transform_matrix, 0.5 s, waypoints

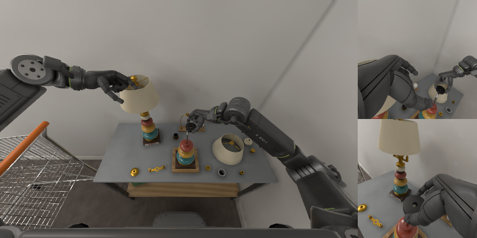R 456 -51 349, -19 49 -85, 93 38 0, 27, tips 13 11 105, 13 64 105, 5 38 53, -8 36 47, -18 35 43. L 449 165 528, -27 -75 -61, -91 40 -8, 39, tips 13 -4 105, 12 -74 105, 6 -36 62, -8 -34 55, -18 -33 50. Base. Head 0 48. Camera 133 2 756, 67 0 -74, 0 -100 0
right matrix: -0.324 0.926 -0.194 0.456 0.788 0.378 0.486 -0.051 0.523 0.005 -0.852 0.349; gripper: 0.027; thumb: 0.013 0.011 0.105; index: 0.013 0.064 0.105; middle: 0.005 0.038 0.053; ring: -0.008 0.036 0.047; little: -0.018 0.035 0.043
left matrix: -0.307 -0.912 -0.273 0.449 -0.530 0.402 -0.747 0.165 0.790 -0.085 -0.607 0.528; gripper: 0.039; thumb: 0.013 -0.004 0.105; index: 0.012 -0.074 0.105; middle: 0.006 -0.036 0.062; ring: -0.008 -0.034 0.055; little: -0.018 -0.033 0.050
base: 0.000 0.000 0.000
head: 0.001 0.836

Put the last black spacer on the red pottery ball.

right matrix: -0.331 0.922 -0.204 0.456 0.784 0.388 0.485 -0.039 0.526 0.001 -0.851 0.347; gripper: 0.013; thumb: 0.014 0.020 0.104; index: 0.014 0.056 0.104; middle: 0.005 0.038 0.054; ring: -0.009 0.036 0.047; little: -0.018 0.034 0.043
left matrix: -0.314 -0.910 -0.272 0.449 -0.535 0.406 -0.741 0.164 0.784 -0.087 -0.614 0.527; thumb: 0.013 -0.003 0.105; middle: 0.006 -0.037 0.061
